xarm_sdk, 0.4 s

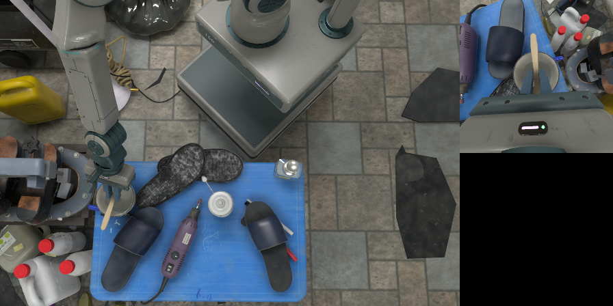R 646 53 83, 47 26 -84, 48 -88 0, 13. Camera 475 314 1075, -13 -12 -98, -71 70 0
arm.set_servo_cartesian([646.4, 52.6, 82.7, 179.9, -32.3, 28.8])
arm.set_gripper_position(98)

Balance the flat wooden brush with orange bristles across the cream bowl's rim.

arm.set_servo_cartesian([646.5, 52.6, 83.2, 180.0, -32.3, 28.7])
arm.set_gripper_position(307)
